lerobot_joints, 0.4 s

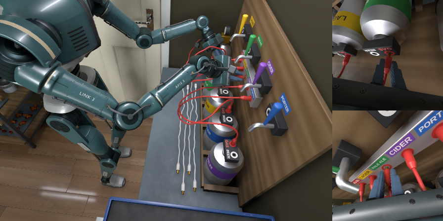R joints 55 6 -52 71 12 -48 -104, 697 21 351, 84 31 -44, 0 -82 -57, 14. L joints 41 11 8 64 39 -73 -50, 675 263 262, 61 -44 -66, 60 80 1, 14. Torso joints 480. Base. Camera 454 -582 839, -5 63 -78, 99 10 2
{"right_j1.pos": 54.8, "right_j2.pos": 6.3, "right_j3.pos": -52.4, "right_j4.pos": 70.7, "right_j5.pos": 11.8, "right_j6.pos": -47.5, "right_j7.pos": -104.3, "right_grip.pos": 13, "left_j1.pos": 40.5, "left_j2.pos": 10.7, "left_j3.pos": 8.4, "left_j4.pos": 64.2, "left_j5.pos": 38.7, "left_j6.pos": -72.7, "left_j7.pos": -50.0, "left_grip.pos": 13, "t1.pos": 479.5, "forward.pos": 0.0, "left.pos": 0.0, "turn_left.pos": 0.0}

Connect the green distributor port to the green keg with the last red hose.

{"right_j1.pos": 56.2, "right_j2.pos": 4.9, "right_j3.pos": -52.3, "right_j4.pos": 65.9, "right_j5.pos": 11.2, "right_j6.pos": -45.0, "right_j7.pos": -104.5, "right_grip.pos": 0, "left_j1.pos": 40.9, "left_j2.pos": 10.6, "left_j3.pos": 7.7, "left_j4.pos": 60.8, "left_j5.pos": 38.1, "left_j6.pos": -71.6, "left_j7.pos": -50.5, "left_grip.pos": 0, "t1.pos": 479.2, "forward.pos": 0.3, "left.pos": 0.0, "turn_left.pos": 0.0}
